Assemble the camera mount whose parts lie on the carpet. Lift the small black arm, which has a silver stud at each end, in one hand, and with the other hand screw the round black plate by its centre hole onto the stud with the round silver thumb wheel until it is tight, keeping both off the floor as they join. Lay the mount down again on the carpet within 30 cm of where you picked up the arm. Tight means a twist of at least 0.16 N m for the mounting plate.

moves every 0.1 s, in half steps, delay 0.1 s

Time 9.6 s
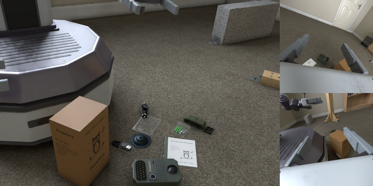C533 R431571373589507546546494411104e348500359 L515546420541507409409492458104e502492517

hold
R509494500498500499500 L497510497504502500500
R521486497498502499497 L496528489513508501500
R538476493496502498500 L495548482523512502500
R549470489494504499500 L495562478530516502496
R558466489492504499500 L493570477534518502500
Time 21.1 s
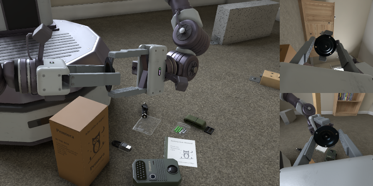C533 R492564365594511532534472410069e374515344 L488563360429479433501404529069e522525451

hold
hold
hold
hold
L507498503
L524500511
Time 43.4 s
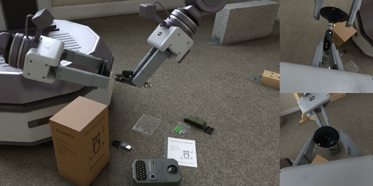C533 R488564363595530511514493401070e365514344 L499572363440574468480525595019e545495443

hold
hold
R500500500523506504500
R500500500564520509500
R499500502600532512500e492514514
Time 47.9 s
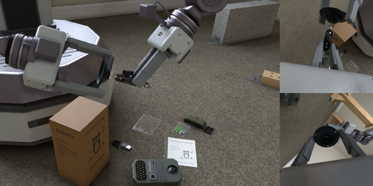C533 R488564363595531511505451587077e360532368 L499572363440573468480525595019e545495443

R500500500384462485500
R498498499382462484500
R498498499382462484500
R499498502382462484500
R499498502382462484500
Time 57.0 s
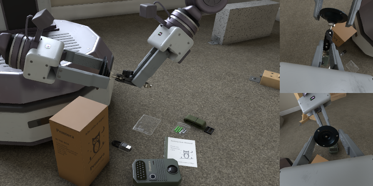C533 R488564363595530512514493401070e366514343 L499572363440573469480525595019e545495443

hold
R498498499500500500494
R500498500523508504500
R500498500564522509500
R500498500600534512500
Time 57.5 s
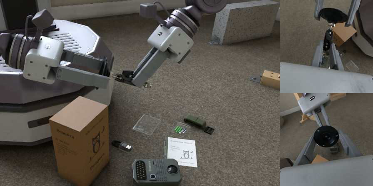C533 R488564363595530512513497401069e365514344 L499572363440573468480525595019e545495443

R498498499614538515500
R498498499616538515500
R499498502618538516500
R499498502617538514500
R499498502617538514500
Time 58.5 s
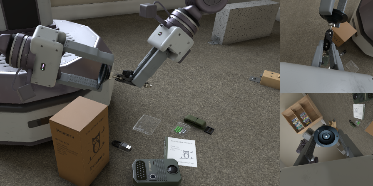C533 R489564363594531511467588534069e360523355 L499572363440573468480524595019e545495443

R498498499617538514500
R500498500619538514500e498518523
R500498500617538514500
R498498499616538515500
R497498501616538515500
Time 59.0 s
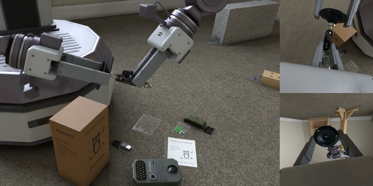C533 R489564363595531511484515598069e360528361 L499572363440573468480524595019e545496443

R497498501618538516500
R499498502619538514500
R500498500617538514500
R499498502617538514500e507514527
R497496501617536514500
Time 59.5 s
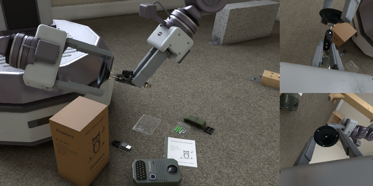C533 R489564363594531511517427566069e360533370 L499572363440573468480524595019e545496443

R497496501617536514500
R497498501594530510500
R498498499553518504500
hold
R498496499
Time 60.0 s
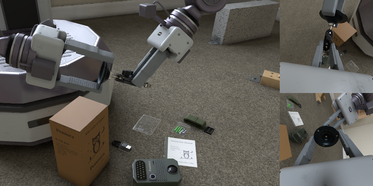C533 R489564363594531511533406488069e362536375 L499572363440574469480525595019e545495443

hold
R498496499499500497510
R498496499499500497508
hold
R499498502
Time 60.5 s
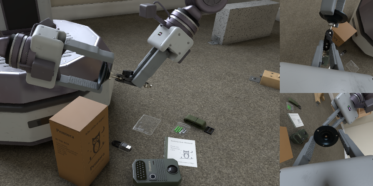C533 R488564363594531511532406486074e362536376 L499572363440573468480525595019e545495443

R499500502492498499500
R499500502457486494500
R500498500415472488500
R499498497388464484500
R499498502384462485500
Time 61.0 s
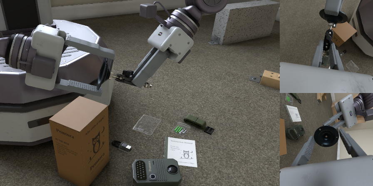C533 R488564363595530511529405514077e361535374 L499572363440573468480525595019e545495443

R499498502383462486500
R499498502384462485500
R498498499382462484500e495478463
R498498499382462484500
R500498500382462484500
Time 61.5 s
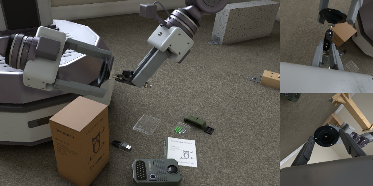C533 R488564363595531512502459591077e360531366 L499572363440573468480525595019e545495443

R499498502384464485500
R500498500382462484500
R497498501382462484500
R498500499384462485500
R499500502384464485500e507478470
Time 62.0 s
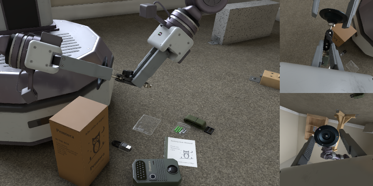C533 R488564363595530511473554580077e360526359 L499572363440573468480525595019e545495443

R500498500382462484500
R498498499381462486500
R498498499382462484500
R499498502384462485500
R500498500384462485500
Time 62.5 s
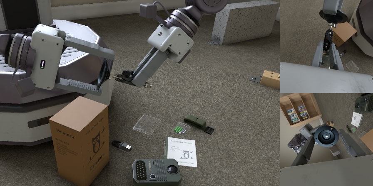C533 R488564363595531511470595490077e361521352 L499572363440573468480525595019e545495443

R500498500384464485500
R499500502384462485500
R499500502382462484500
R500498500382462484500
R500498500390464485500e517478477
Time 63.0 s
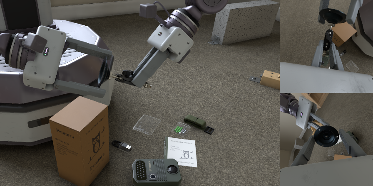C533 R488564363595531511496544410077e363516347 L499572363440573468480525595019e545495443

R500498500425476490500
R500498500467490496500
hold
R499496502500500500486
hold
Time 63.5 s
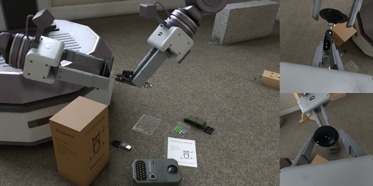C533 R489564363595531511514493401077e365514344 L499572363440573468480525595019e545495443

hold
hold
hold
hold
R498500499507502499500
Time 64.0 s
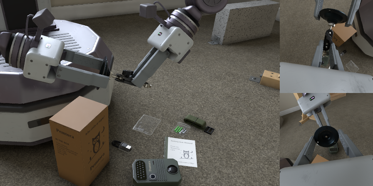C533 R488564363594531511514493401069e365514344 L499572363440573469480525595019e545495443

R498500499544514505500
R498498499583528511500
R499498502610536515500
R499498502616538515500
R499500502619538514500e491518520
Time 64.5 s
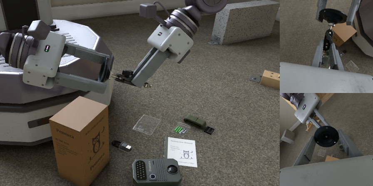C533 R488564363594531511499537407069e364516346 L499572363440573468480524595019e545495443

R497498501619538514500
R499498502619538514500
R499498502619538514500
R499498502617536514500
R499498502617538514500
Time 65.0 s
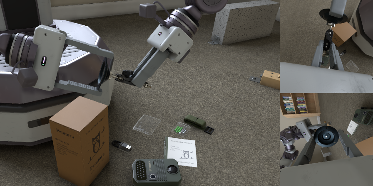C533 R489564363594531511471594483069e361521352 L499572363440573469480525595019e545495443

R499496502617538514500
R499496502619538514500e496518524
R498496499619538514500
R498498499617538514500
R500498500617538514500
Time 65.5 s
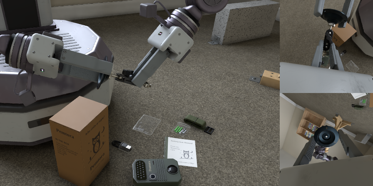C533 R488564363594531511472559576069e360525358 L499572363439573469480525595019e545495443

R499498502617538514500
R499496502619538514500e500518524
R497498501618538516500
R500496500619538514500
R498496499619538514500
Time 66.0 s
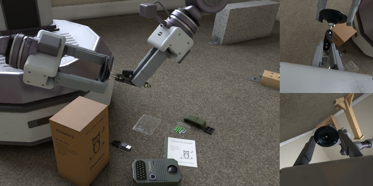C533 R489564363594531511500466594069e360530365 L499572363439573468480524595019e545496443

R498498499619538514500
R498498499615536513500
R497498501601532511500
R498496499582526509500
R498496499563520507500
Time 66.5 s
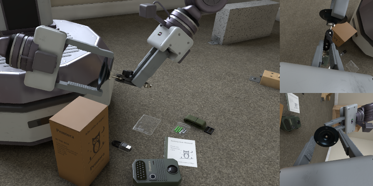C533 R489564363594531511528407524069e361535373 L499572363440574468480525595019e545496443

R498496499550516505500
R498498499530510502500
R498498499513506500500
hold
hold
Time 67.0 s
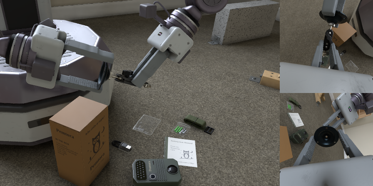C533 R489564363594531512532406487069e362536376 L499572363440574469480524595019e545495442

hold
R498496499500500500511
hold
hold
hold
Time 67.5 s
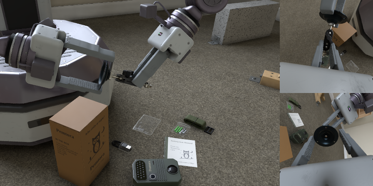C533 R488564363594531511533406487080e362536376 L499572363440573468480525595019e545495443

R494496499 L506500501
R481492498 L519504502e508480493
R467488496 L529512513500494500500e513478506
R454486495 L535522529502484501500
R450484495501500498503 L527532547503474503500
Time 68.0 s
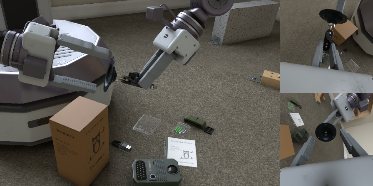C533 R484563363594531511532406487080e359536376 L503574365440573467478524594019e546493443

R448482494e449482492 L519538559502464505500
R448482494500500500506 L514540566502460505500
R450482495 L513542568502458505500
R454484495500500500503 L511540567502460505500
R459486494 L511542569504458506500
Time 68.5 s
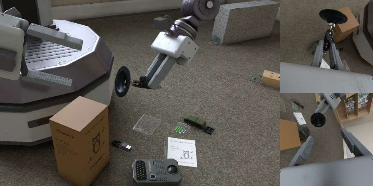C533 R472559361594531511532406487089e347532375 L508584379450572452450521584019e547496463

R470490498 L512540569502458505500
L512542569502458505500
R496498500 L514542570502460505500
L514542570504460506500
L514542570504458506500
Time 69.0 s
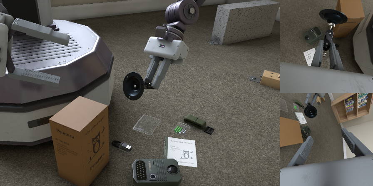C533 R467557361594531511532406486090e342529375 L511594396465572439424516562019e544497481

L514544570505458504500
L513544572503458503500
L515542573503460503500
L513542572502460505500
L515542573502458505500
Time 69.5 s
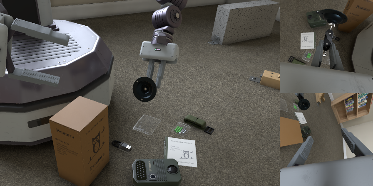C533 R467557361594531511532406486090e342529375 L515605413484573433406510533019e538500493

L515542573502458505500
L514542575505458504500
L514544575505460504500
L514544575505458504500
L514544575503458503500
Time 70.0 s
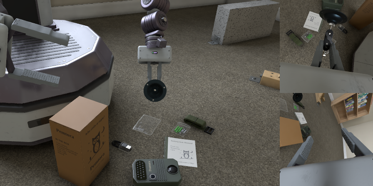C533 R467557361594531511532406486090e342529375 L519616431504574433400506499019e529505501

L514542575503458503500
L513546572502460505500
L512552565504460506500
L512560547505458504500
L508570530505458504500
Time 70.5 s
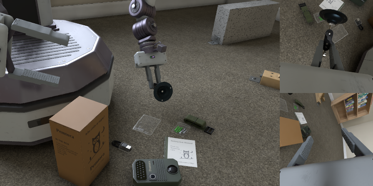C533 R467557361594531511532406486090e342529375 L522628447523577440406501466019e518513507

L506572516503464503500
L503566508503472503500
L502552501502482501500
L501536498
L500524500
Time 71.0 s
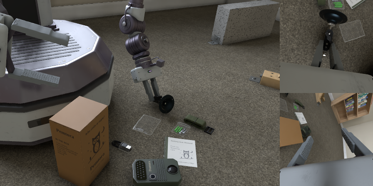C533 R467557361594531511532406486090e342529375 L524643450535579449417500444019e504525502

L500514500
L500506500
hold
hold
L500500500500500500515
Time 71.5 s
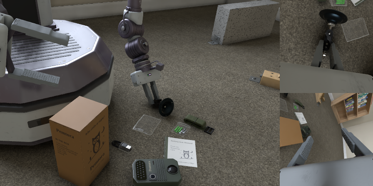C533 R467557361594531511532406486090e342529375 L524646450535579449417500444019e501528499

hold
hold
hold
hold
L499488502
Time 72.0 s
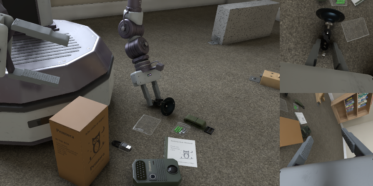C533 R467557361594531511532406486090e342529375 L524646450535579449417500444034e500529499

L498476505
L496464509
L496454509500500500513
L493434515
L494410517500500500527
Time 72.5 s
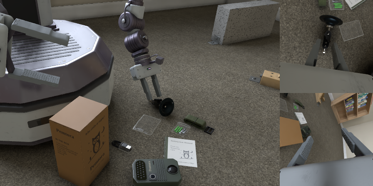C533 R467557361594531511532406486090e342529375 L523639452535579449417500444036e504524504

L492396523
L493396521500500500523
L492406518
L493422515498500499500
L496452509
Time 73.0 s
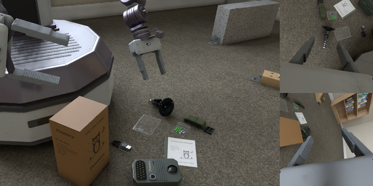C533 R467557361594531511532406486090e342529375 L521616457535579450417500444070e516507514

hold
hold
hold
hold
hold
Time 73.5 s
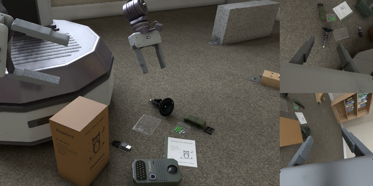C533 R467557361594531511532406486090e342529375 L520612458535579449417500444070e518503516

hold
hold
hold
hold
hold
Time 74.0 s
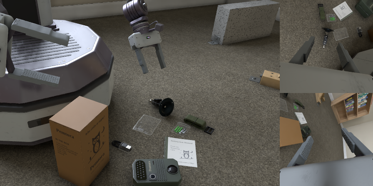C533 R467557361594531511532406486090e342529375 L521612458535579449417500444070e518503516

hold
hold
hold
hold
hold
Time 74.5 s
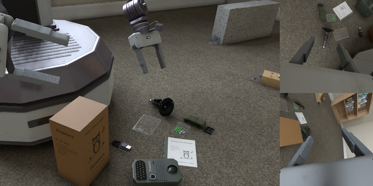C533 R467557361594531511532406486090e342529375 L521612458535579449417500444070e518503516

done
